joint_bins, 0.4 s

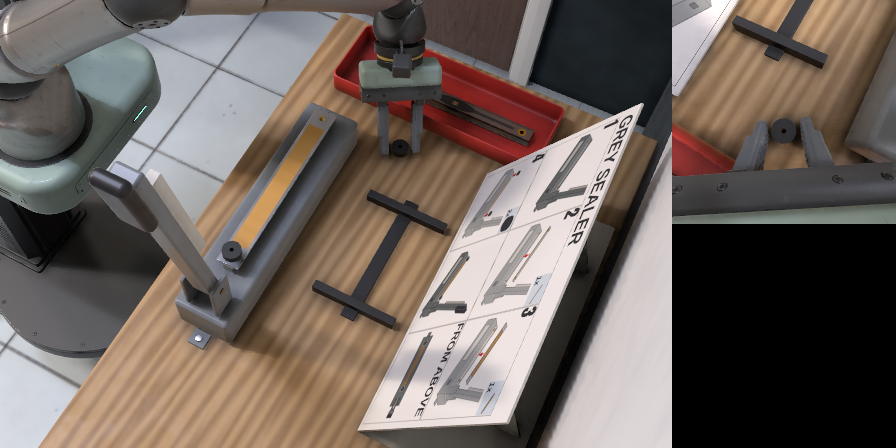R joints 1 43 48 94 -66 78 -53, 576 182 17, 29 -47 -83, -85 -53 0, 34. Torso joints 347. Camera 838 -514 1097, -23 43 -87, 88 47 0

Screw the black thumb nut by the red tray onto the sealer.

128 126 129 127 129 129 126 0 128
